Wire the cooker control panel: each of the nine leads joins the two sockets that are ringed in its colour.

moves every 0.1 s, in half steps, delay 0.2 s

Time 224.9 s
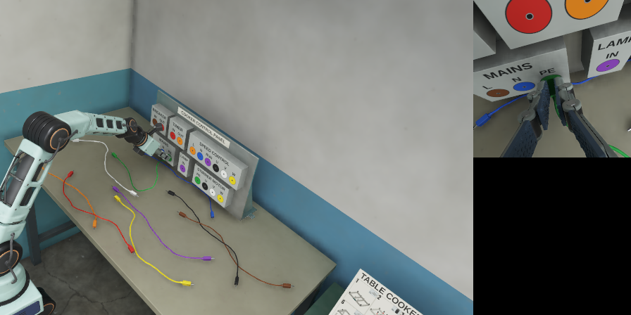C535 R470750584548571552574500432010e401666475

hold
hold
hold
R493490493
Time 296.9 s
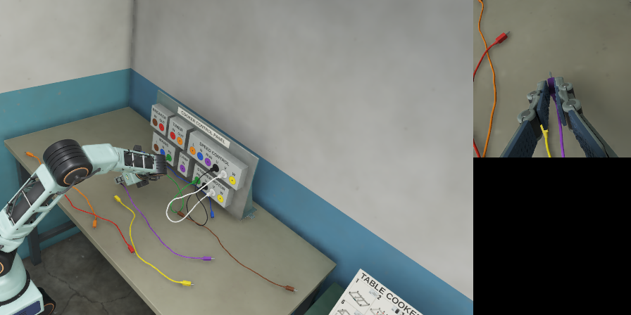C535 R435755543451571550571500570010e423665445

R521480501490534493500
R524484501489534495500
R526488502489534495500
R527488504486534495500
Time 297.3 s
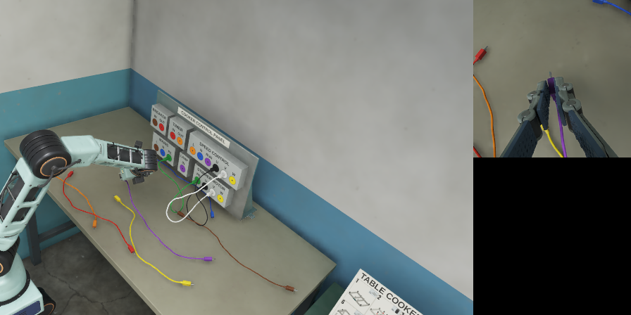C535 R440750543468575557587500549010e411659443

R527490504486534495500
R527490504487534496500
R527492504489534497500
R530494503487534499500
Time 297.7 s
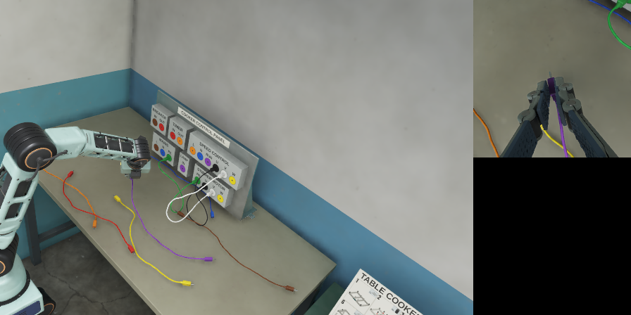C535 R446748544486582556597500525010e403656443

R530494506486534500500
R530494509487536499500
R530496509489536500500
R531496511492536500500
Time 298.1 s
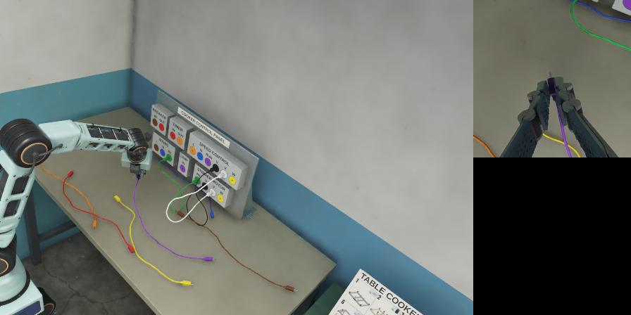C535 R452746545500587549600501499010e401656446

R531498511494536500500
R527500512501536499500
R526500511508534497500
R524500509514532494500
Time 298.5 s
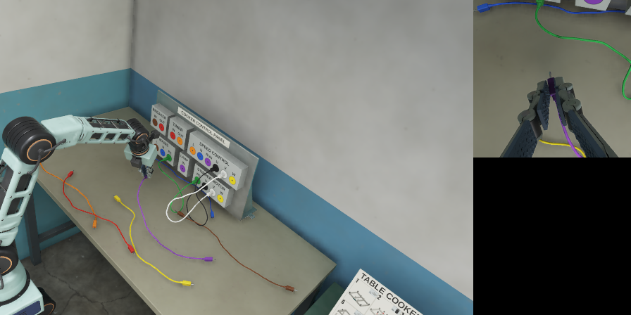C535 R459746547512590541596500473010e401657450

R521500507517530491500
R520502508517532488500
R520504511517532488500
R529504522518526487500
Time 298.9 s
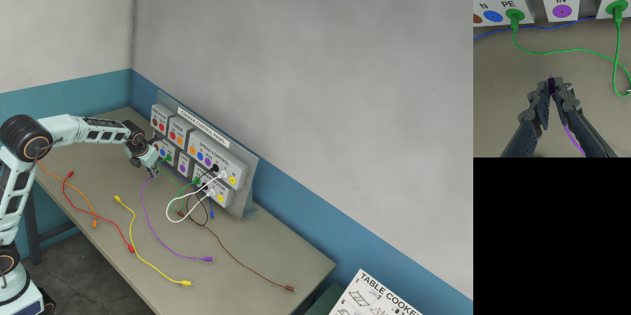C535 R464746549526585545587500450010e398656451

R546508536517518485500
R554514545515512487500
R549516544511504491500
R538512536507500493500
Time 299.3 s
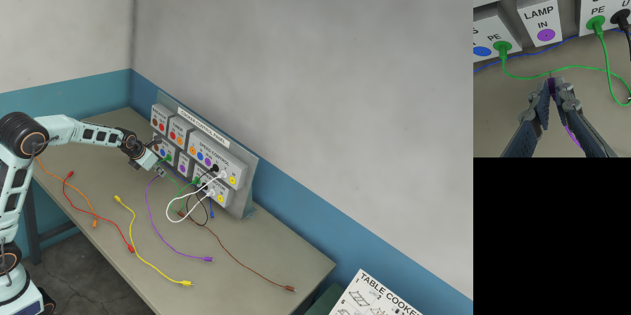C535 R471747554543576549575500434010e396657455

R528508526
R516504518
R512504511
R506504506
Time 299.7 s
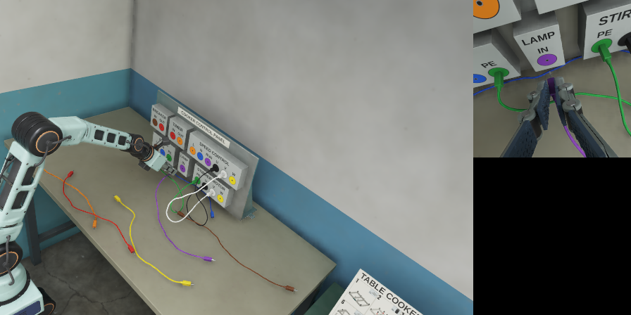C535 R480750562548571552574500433010e401660462

R503502503
hold
hold
hold
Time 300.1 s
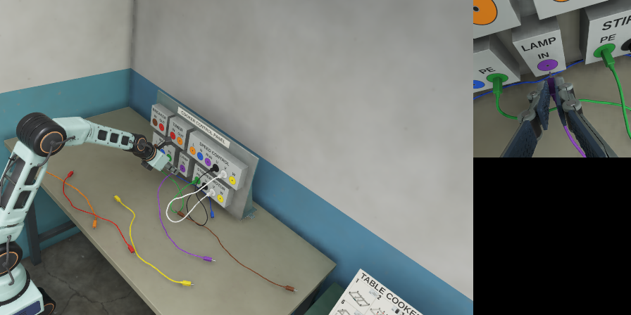C535 R481750564548571552574500433010e402662464

R504498504
R509498508
R510500512
R510500512
R510500510
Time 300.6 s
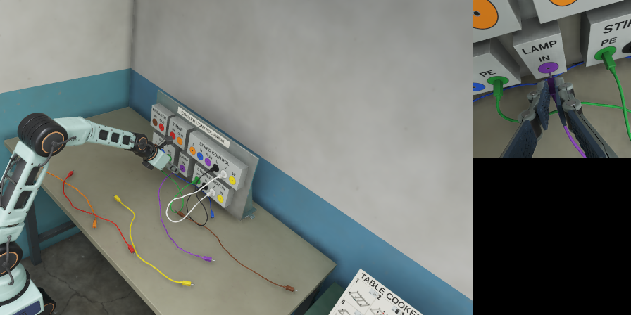C535 R482750565548571552574500433010e403662465

R510498510
R507500507
hold
hold
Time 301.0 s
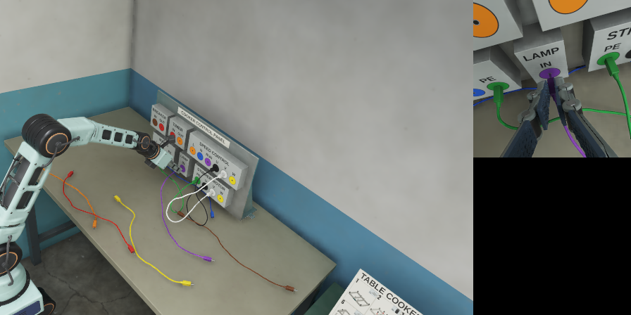C535 R484750567547571552574500433010e405663466

R510500510503502497500
R517500517
R522500521504500496500
R525502523
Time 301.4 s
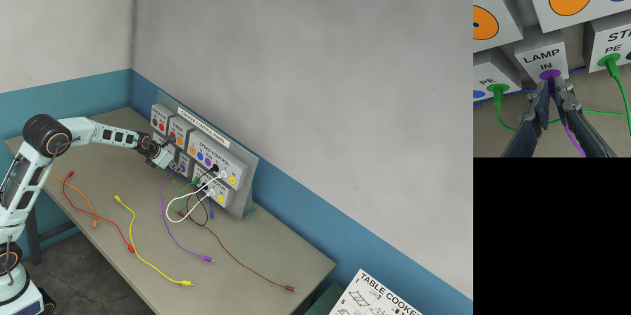C535 R484750568548571552574500432010e405664467

R522502521
hold
hold
hold
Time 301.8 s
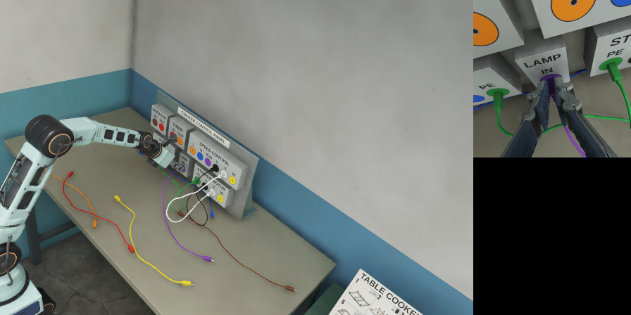C535 R485750569548571551574500432010e406665468

R520500519
hold
R520500519
hold
hold
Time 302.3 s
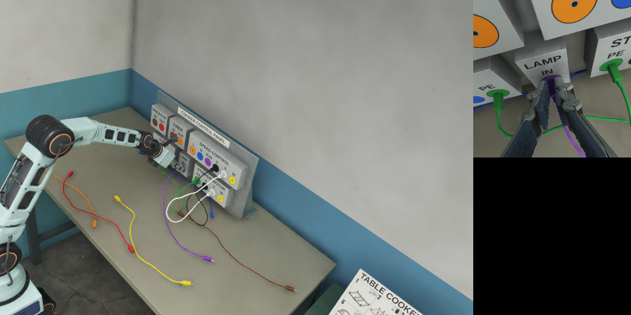C535 R486750569548571551574500432010e406665468

hold
R510500510504500498500
R504500504503500500516
R503500503500500500500
hold
R499500499
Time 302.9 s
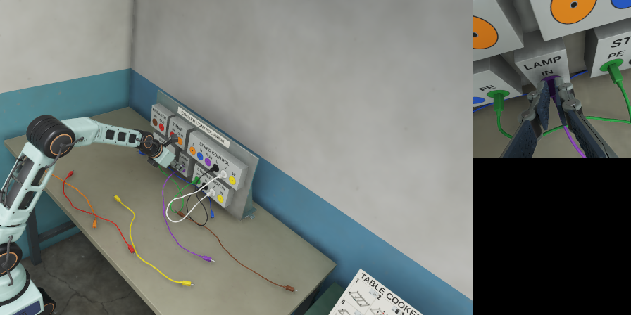C535 R486750569547571552574500432010e406665468

hold
R500500500
hold
hold
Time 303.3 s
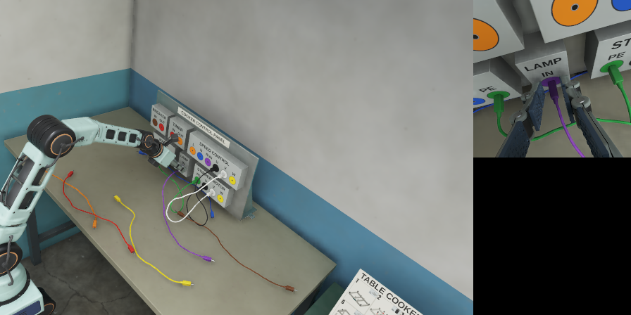C535 R486750570547571552574500432026e406665468

hold
R494492492
R485482483
R469466465496500504500
R453460450492502509509
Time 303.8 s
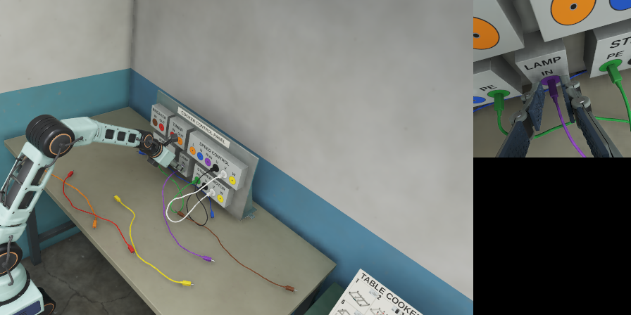C535 R485749568547571552574500432026e406664467

R438464435486510515500
R426478438482516519500
R420492479482520519500
R417502526483522517500
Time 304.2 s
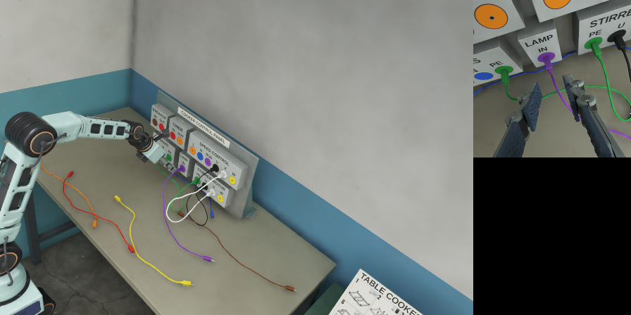C535 R474741557544578544570500429035e398658458

R427510568490522510500
R439512588499520501500
R449514595503520494500
R453512596505520489500
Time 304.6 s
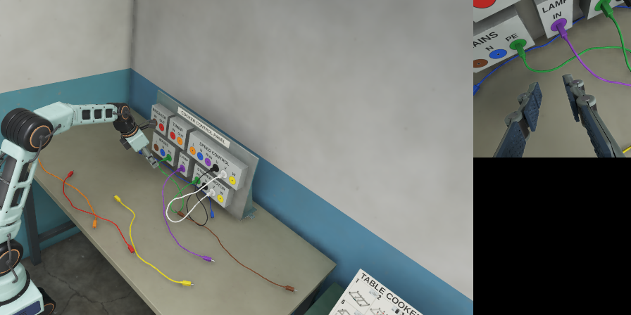C535 R458742564542585530558500419035e394659463

R453512599508520486500
R454512597508520486500
R456512596509518484500
R456512590509518481500
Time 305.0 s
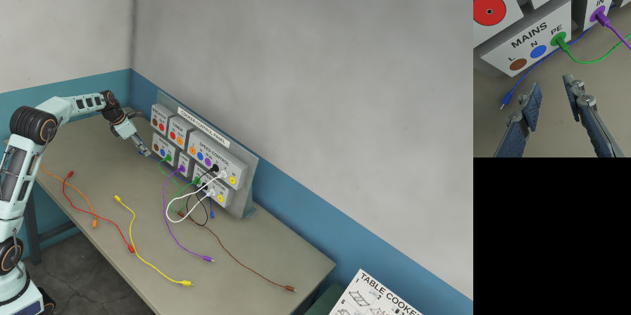C535 R447744585553581526545500411035e390668481

R461510579508516483500
R469510564505512489500
R481506543504506493500
R488502530
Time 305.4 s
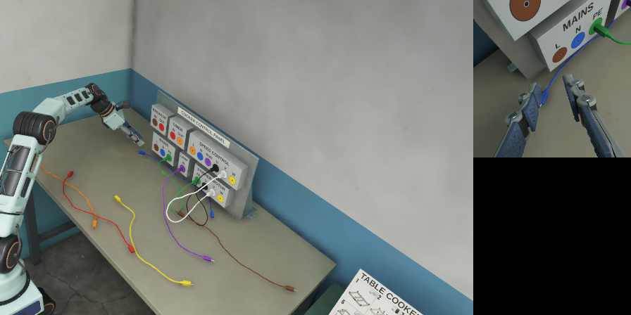C535 R438747603565573522533500405035e382683500

R493500519501500499500
R495502511
R497502506
R499500504
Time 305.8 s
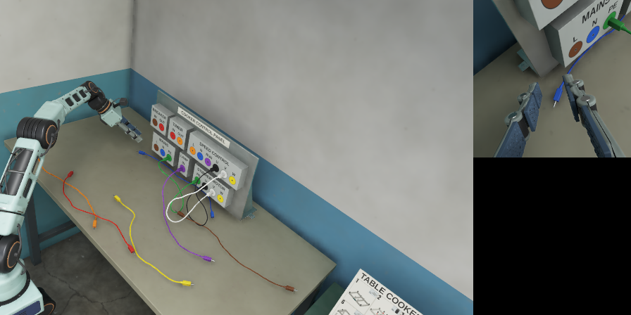C535 R436747609567571522530500405035e380692507

hold
hold
hold
R504510501
R509524503
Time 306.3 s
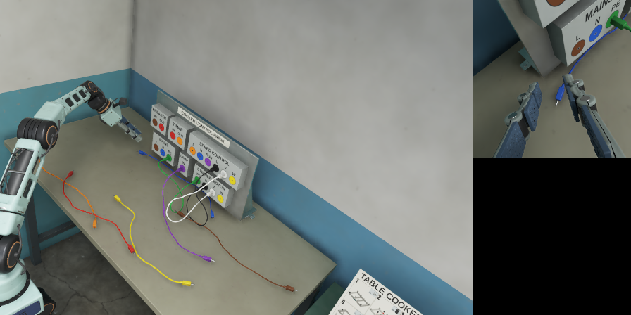C535 R435748610567571522531500405035e380693508

R514544502
R516558504
R514560505
R510550504e510516510
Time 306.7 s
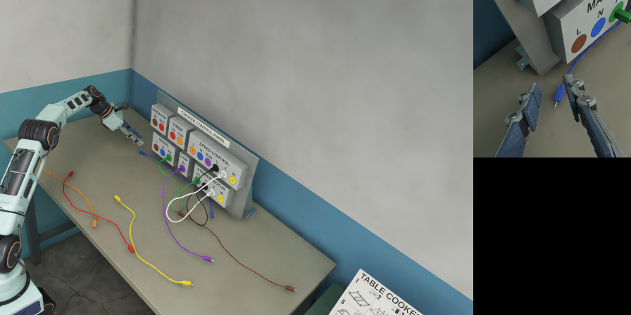C535 R437754611567571522531500405035e380695508

R504536501
R501526499
R500516500
R500508500
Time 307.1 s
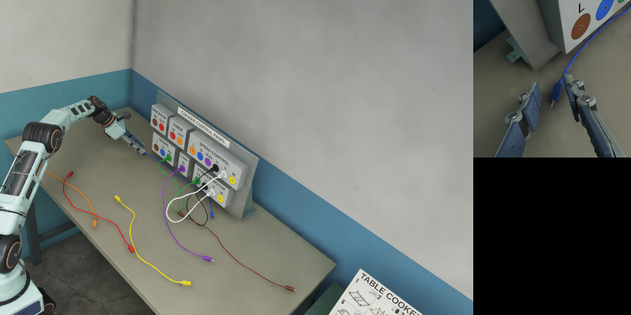C535 R439764611567571522531500405035e382698510

R500506500
hold
hold
R500500500
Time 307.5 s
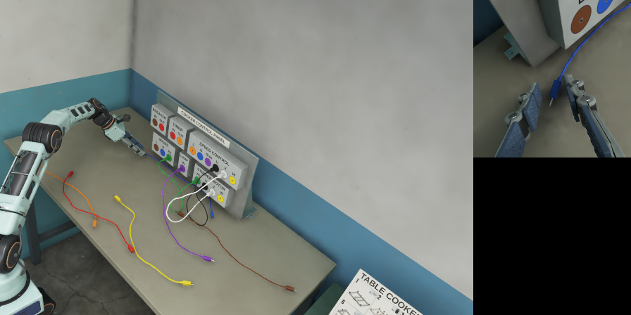C535 R439766611567571522531500405035e382699511

hold
hold
R500500500499500499465
hold
R500500500500500500500
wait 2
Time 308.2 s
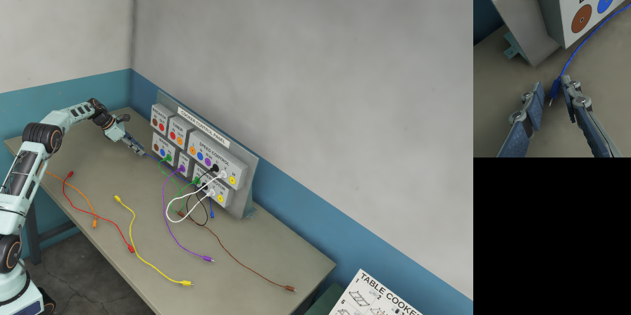C535 R439766611568571521531500405022e381699511

hold
hold
hold
hold
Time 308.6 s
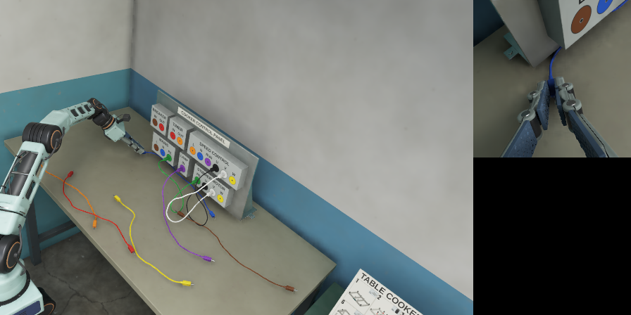C535 R439766611567571522531500405010e382699511

hold
R493492499
R483480495
R466458490
R449444484
R429442479
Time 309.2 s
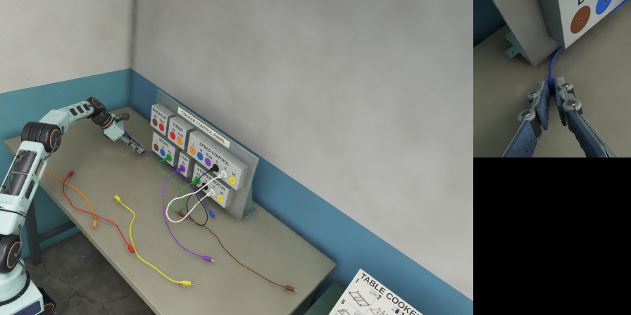C535 R437764611567571522531500405010e381697510

R417450474
R410460470500494500500
R403464469500488500500
R402466467499486501500
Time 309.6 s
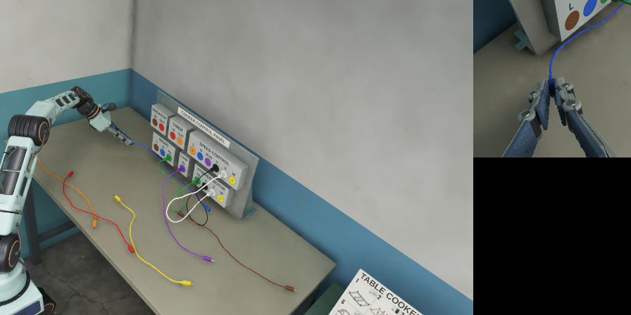C535 R423753606567571522531500405010e374688504

R406470468499486501500
R406470468500484500500
R402470470500484500500
R402470473497484500500
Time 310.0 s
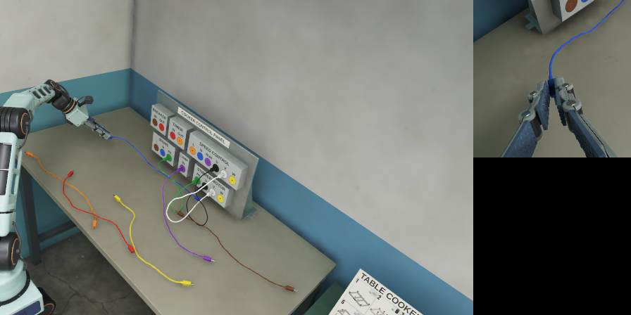C535 R402745599565571529541500409010e366677493

R402472478497484500500
R399470484499484501500
R398472488500484500500
R399476496500484500500
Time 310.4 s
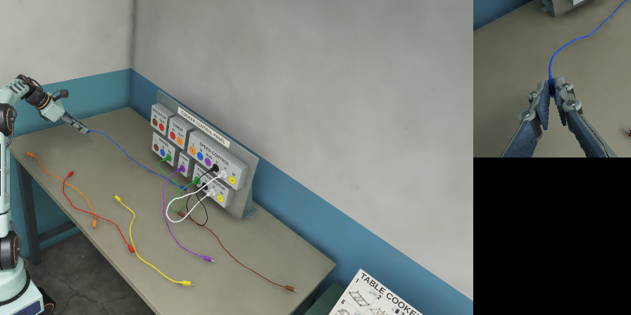C535 R381739593560570537552500415010e360670484

R395476503500484500500
R397478513500484500500
R399486520500484500500
R402504525500484500500
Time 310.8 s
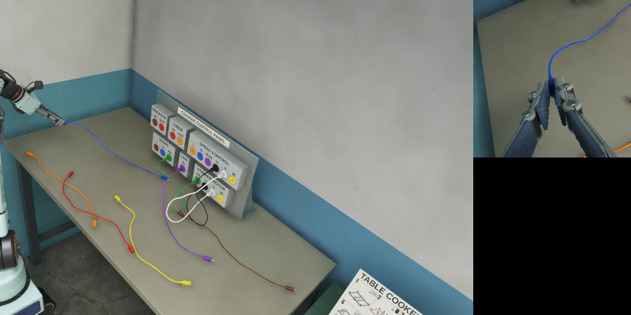C535 R358733591555571544562500422010e354670481

R407526525500484500500
R433560522500482500500
R458586515501482501500
R485600507501488501500e499508510
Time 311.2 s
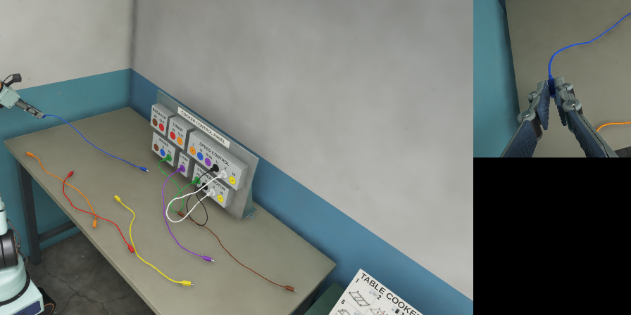C535 R337733596550571549571499429010e346677486

R500596503
R506584503500498500500
R507566501
R506544500
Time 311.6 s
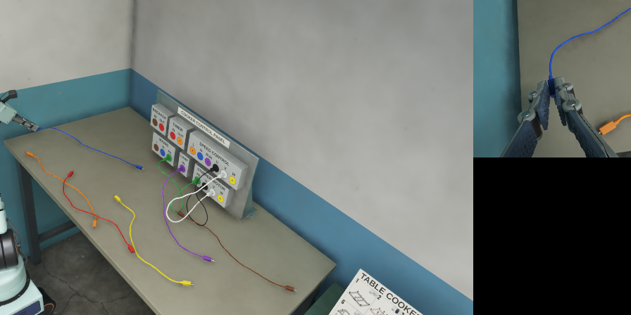C535 R331753598546571554577500436010e344680489

R503532500
R500520500
R500512500
hold
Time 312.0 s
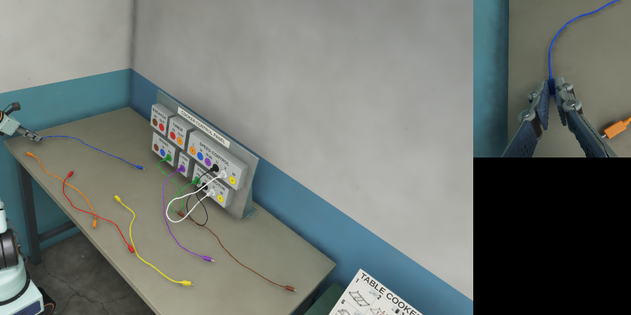C535 R332765598545570554577500436010e343683491

R503504500
hold
hold
hold
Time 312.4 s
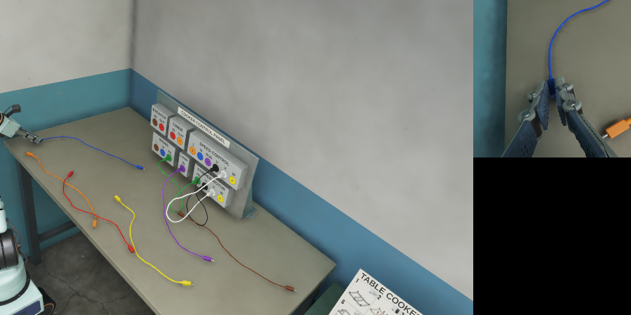C535 R332766598545570555577500436010e342683491

R500502500500500500516
hold
hold
hold
hold
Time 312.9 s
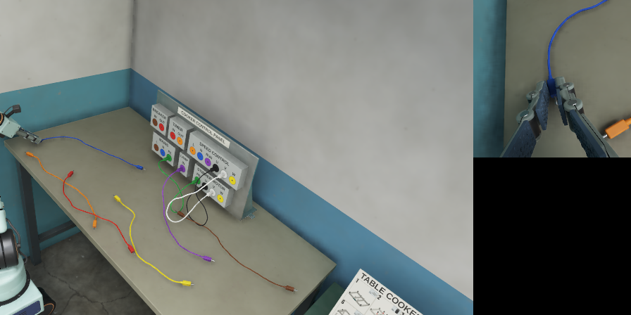C535 R332767598545571554577500436017e342683491

hold
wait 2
R500486500
R500470500
R504444498
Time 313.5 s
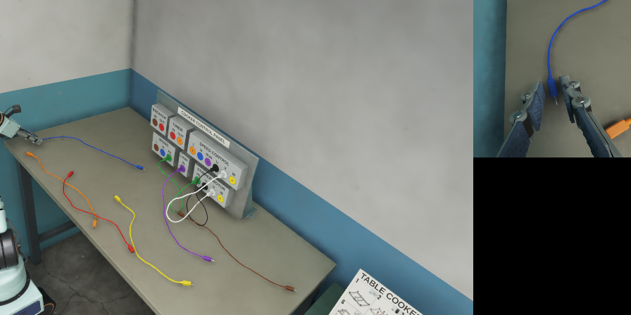C535 R332766598545570554577500436026e342683491

R514426500500502500500
R545432496500512500500
R578450491500522500500
R597476488500528500500
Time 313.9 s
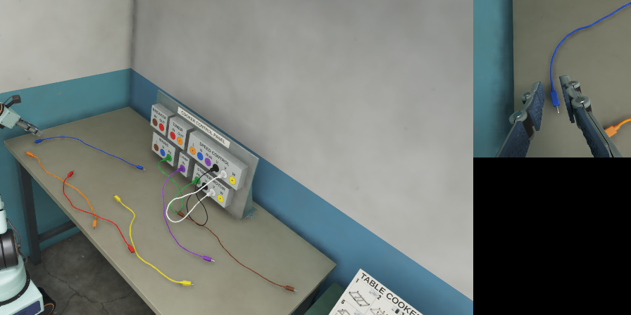C535 R335753598546570554576500435026e345679488

R609490487500532500500
R609502487500532500500
R609500487500534500500
R607498486500534500500
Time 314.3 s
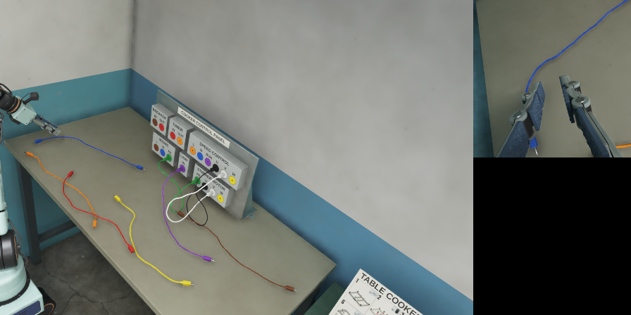C535 R357749596556571543560500420026e350676488

R609498487499532499500
R610500486499532499500
R611500487500532500500
R609498487500532500500
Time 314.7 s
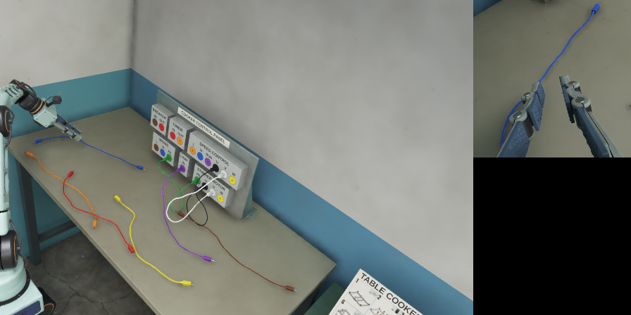C535 R380748593565571527539500408026e356677491

R606498487500532500500
R604500489500530500500
R607498489501530499500
R607498486501532499500
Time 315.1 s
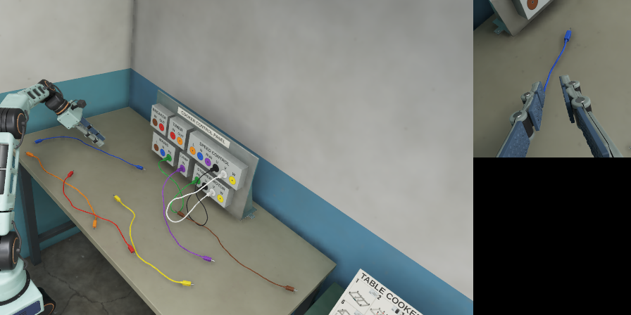C535 R404748590569571511515500401026e363681496

R600500488499528499500
R586500491499522499500
R571500493501518499500
R549498494501512499500
